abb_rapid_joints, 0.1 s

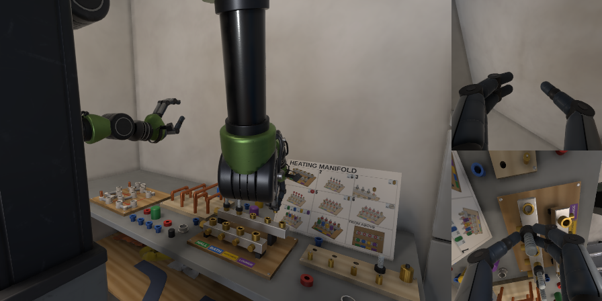R joints -18 10 89 -14 -65 -155, 558 -88 153, -7 0 -100, -99 8 7, 17, tips 0 -17 143, 12 18 146, -12 16 146. L joints 0 -50 142 1 -15 -2, 394 221 479, 88 0 47, 47 0 -88, 44, tips 0 31 145, 12 -30 147, -12 -30 147. Torso joints 840. Base. Camera -195 -395 481, 81 56 -17, 57 -82 0
T_ROB_R: MoveAbsJ [-18.0,9.6,88.8,-14.4,-65.2,-155.3], vmax, fine, tool0;
T_ROB_R: g_MoveTo 16.9;
T_ROB_R: Set_thumb [0.0,-16.9,143.5];
T_ROB_R: Set_index [11.5,17.7,145.9];
T_ROB_R: Set_middle [-11.5,16.4,145.9];
T_ROB_L: MoveAbsJ [0.4,-49.6,142.2,1.5,-14.8,-1.5], vmax, fine, tool0;
T_ROB_L: g_MoveTo 44.4;
T_ROB_L: Set_thumb [0.0,31.5,145.4];
T_ROB_L: Set_index [11.5,-30.0,146.7];
T_ROB_L: Set_middle [-11.5,-30.0,146.7];
Set_torso [839.8];
Set_base [0.0,0.0,0.0];

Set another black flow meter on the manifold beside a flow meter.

T_ROB_R: MoveAbsJ [-24.0,11.8,86.5,-10.4,-64.2,-161.7], vmax, fine, tool0;
T_ROB_R: g_MoveTo 2.3;
T_ROB_R: Set_thumb [0.0,10.6,128.8];
T_ROB_R: Set_index [11.5,-7.3,134.9];
T_ROB_R: Set_middle [-11.5,-8.5,134.9];
T_ROB_L: MoveAbsJ [0.4,-49.6,142.2,1.6,-14.8,-1.6], vmax, fine, tool0;
T_ROB_L: g_MoveTo 44.5;
T_ROB_L: Set_thumb [0.0,31.7,145.4];
T_ROB_L: Set_index [11.5,-30.3,146.8];
T_ROB_L: Set_middle [-11.5,-30.3,146.8];
Set_base [-0.1,-0.1,0.0];
